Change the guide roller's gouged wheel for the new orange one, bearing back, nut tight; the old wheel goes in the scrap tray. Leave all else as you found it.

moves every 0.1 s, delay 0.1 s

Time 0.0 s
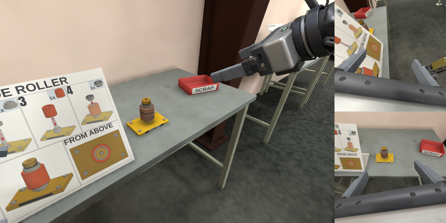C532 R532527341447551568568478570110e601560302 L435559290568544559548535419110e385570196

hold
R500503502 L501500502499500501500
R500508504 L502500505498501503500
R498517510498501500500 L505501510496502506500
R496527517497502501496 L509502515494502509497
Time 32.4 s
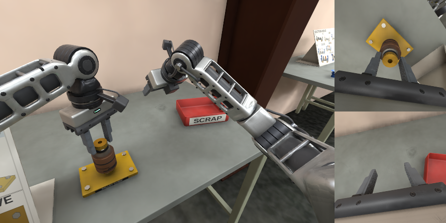C532 R487562383458567561582500557066e564567325 L455578330500600500433500426043e421537268

L500500500500554500500
L500500500500554500500
L500500500500553501500
Re500501500 L500500500500553501500e500495500
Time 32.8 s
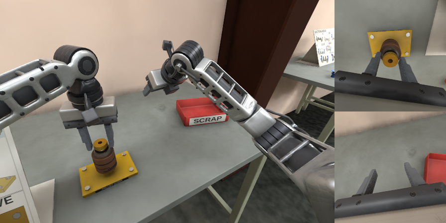C532 R487562383458567561582500557066e564567325 L455578330500600500400500497043e421537268

L500500500500554500500
L499500500500554500500
L500500500500554500500
L500500500500554500500
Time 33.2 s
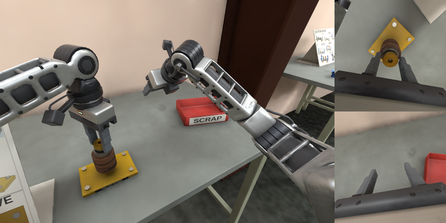C532 R487562383458567561583500557066e564567325 L455578330500600500428500569043e420535268

L500500500500553500500
L500500500500553500500e500495500
L500500500500554501500
L500499500500554501500
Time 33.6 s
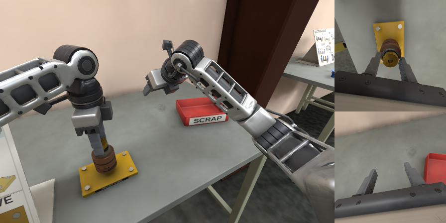C532 R487562383458567561583500557066e564567325 L455578330500600500499500600043e420534268

L500500500500554500500
L500500500500553500500
L499500500500553500500
L500500500500554500500e499497499
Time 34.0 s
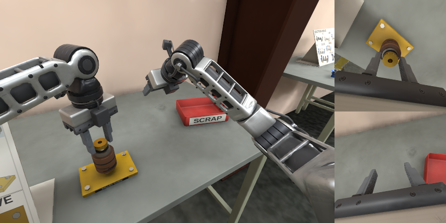C532 R487562383458567561582500557066e564567325 L455578330500600500571500570043e420534268

L500500500500554500500
L500500500500554500500
L500500500500550500500
L500500500500531500500
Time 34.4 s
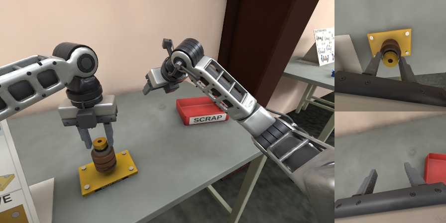C532 R487561383458567561582500557066e563566325 L455577330500600500600500498043e420533268

L500500500500511500500
hold
L500500500500500500460
L500500500500500500460
